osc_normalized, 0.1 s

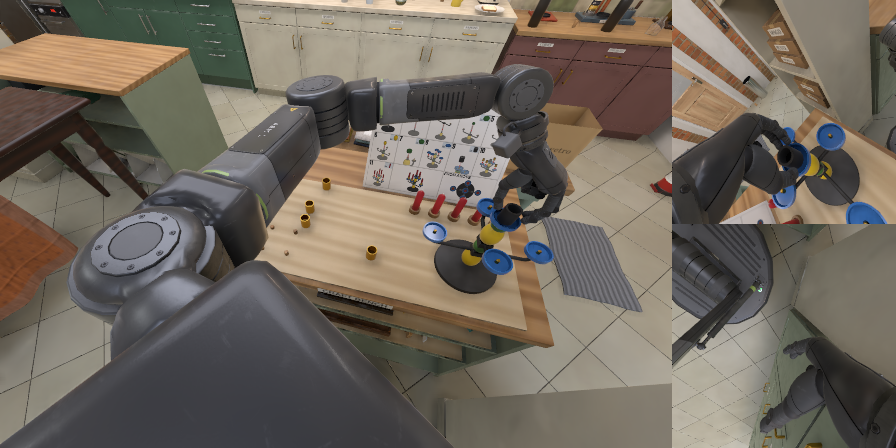R 39 -296 734, -86 -17 -48, 50 -9 -86, 96, tips 15 -12 123, 24 105 124, 6 106 125, -10 40 66, -21 39 60. L 515 17 1077, 0 0 -100, -20 98 0, 36, tips 15 -21 124, 24 -73 125, 6 -72 125, -10 -40 66, -21 -39 60. Base. Head 44 53. Camera 45 51 1454, 43 42 -80, 69 -72 0

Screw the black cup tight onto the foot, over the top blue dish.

[0.000, 0.000, 0.000, 0.000, 0.000, 0.000, -1.00, 0.000, 0.000, 0.000, 0.000, 0.000, 0.000, 0.000, 0.000, 0.000, 0.000, 0.000, 0.000, 0.000, 0.000, 0.000, -0.004, 0.002, 0.003, 0.004, -0.001, 0.253, 0.24, 0.000, 0.000, 0.000, 0.000, 0.000, 0.000, 0.000, 0.000, 0.000, 0.000, 0.000, 0.000, 0.000, 0.000, 0.000, 0.000, 0.000, 0.000, 0.000, 0.000]
